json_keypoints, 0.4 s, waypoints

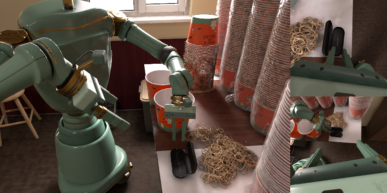R 598 -201 324, 32 59 -74, 88 -47 0, 110. L 633 42 91, 29 -41 -86, -81 -58 1, 22. Camera 947 -480 632, -58 63 -52, 75 67 -2
{"right": {"points": [559.7, -271.5, 413.2, 540.7, -170.2, 323.9, 654.9, -231.4, 324.1]}, "left": {"points": [598.4, 91.5, 194.7, 616.4, 29.6, 91.3, 650.5, 54.1, 91.1]}}

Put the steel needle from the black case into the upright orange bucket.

{"right": {"points": [559.7, -271.7, 413.1, 540.4, -170.2, 324.0, 655.0, -231.6, 324.1]}, "left": {"points": [597.8, 90.8, 189.3, 616.9, 28.8, 86.2, 650.9, 53.5, 86.2]}}
